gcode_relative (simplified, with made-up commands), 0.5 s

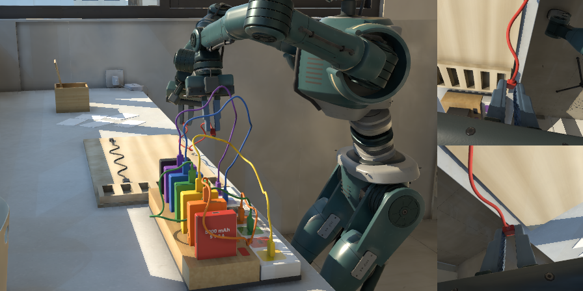R 432 -225 74, -1 -44 -90, 96 -24 12, 15. L 396 130 132, -4 29 -96, -100 -3 3, 12. Base. Camera 562 1473 431, -13 -96 -25, -99 13 1

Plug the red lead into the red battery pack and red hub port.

T1 G91 G1 X-30.8 Y74.1 Z23.0 A22.0 B-3.4 C-24.5 S0.0
T2 G91 G1 X-14.3 Y30.9 Z76.5 A-27.0 B-1.8 C-5.0 S0.0
